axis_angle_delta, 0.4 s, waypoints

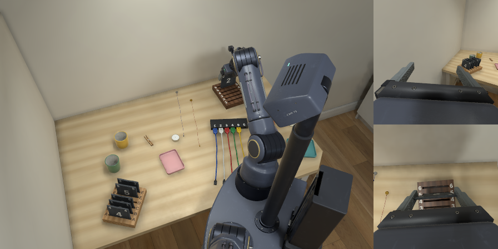R 392 -735 112, 32 -29 -90, -66 -75 0, 94. L 211 501 280, 98 -19 -7, -20 -97 -16, 110. Base. Camera 4 587 1320, 28 -58 -76, -91 -42 -1

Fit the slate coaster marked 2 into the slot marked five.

right position: 0.1 0.1 -0.2; gripper: 7.9
left position: 0.0 0.0 0.0
base: 0.0 0.0 0.0
